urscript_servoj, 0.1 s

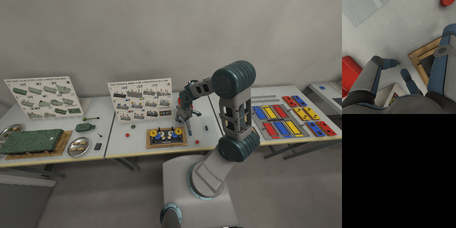R joints 50 -80 26 121 0 32 -75, 453 38 40, 0 0 -100, -26 97 0, 18, tips 0 -18 157, 124 0 138, 0 19 157, -124 0 138. Torso joints 573. Base. Camera 13 158 754, 58 -4 -82, -7 -100 0
servoj([0.8790, -1.3996, 0.4576, 2.1183, -0.0042, 0.5658, -1.3075])
rq_move(226)
set_thumb([0.000, -0.018, 0.157])
set_index([0.124, 0.000, 0.138])
set_middle([0.000, 0.019, 0.157])
set_ring([-0.124, 0.000, 0.138])
set_torso([0.573])
set_base([0.000, 0.000, 0.0000])

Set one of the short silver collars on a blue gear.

servoj([0.8741, -1.3943, 0.5089, 2.1202, -0.0038, 0.5112, -1.3078])
set_ring([-0.123, 0.000, 0.139])
set_base([0.000, 0.000, -0.0001])
